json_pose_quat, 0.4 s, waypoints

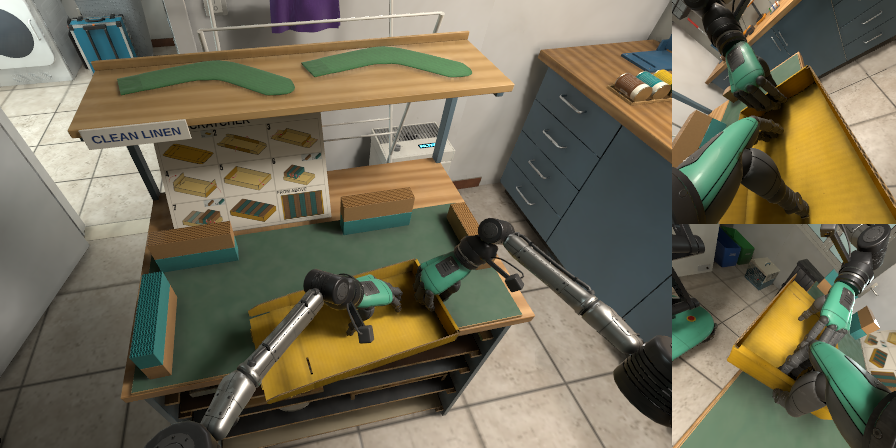R 575 -143 889, 1 0 -100, -12 99 0, 4, tips 15 32 124, 23 51 124, 5 52 124, -13 52 122, -27 52 109. L 566 -5 886, 1 -3 -100, -31 95 -3, 96, tips 15 15 122, 21 -105 124, 5 -107 124, -12 -107 122, -28 -104 103. Base. Camera 183 163 1643, 66 -14 -74, -20 -98 1
{"right": {"position": [0.575, -0.143, 0.889], "rotation": [0.007, -0.061, 0.998, 0.000], "gripper": 0.004, "thumb": [0.015, 0.032, 0.124], "index": [0.023, 0.051, 0.124], "middle": [0.005, 0.052, 0.124], "ring": [-0.013, 0.052, 0.122], "little": [-0.027, 0.052, 0.109]}, "left": {"position": [0.566, -0.005, 0.886], "rotation": [0.004, -0.160, 0.987, -0.015], "gripper": 0.096, "thumb": [0.015, 0.015, 0.122], "index": [0.021, -0.105, 0.124], "middle": [0.005, -0.107, 0.124], "ring": [-0.012, -0.107, 0.122], "little": [-0.028, -0.104, 0.103]}, "base": [0.000, 0.000, 0.000]}

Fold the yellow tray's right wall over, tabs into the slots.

{"right": {"position": [0.577, -0.152, 0.891], "rotation": [0.006, -0.060, 0.998, 0.000], "gripper": 0.000, "thumb": [0.019, 0.063, 0.109], "index": [0.019, 0.034, 0.117], "middle": [0.004, 0.041, 0.120], "ring": [-0.011, 0.045, 0.119], "little": [-0.027, 0.050, 0.109]}, "left": {"position": [0.564, 0.004, 0.869], "rotation": [-0.007, -0.158, 0.987, 0.010], "gripper": 0.090, "thumb": [0.014, 0.007, 0.124], "index": [0.022, -0.106, 0.124], "middle": [0.005, -0.090, 0.128], "little": [-0.028, -0.105, 0.102]}, "base": [0.000, 0.000, 0.001]}
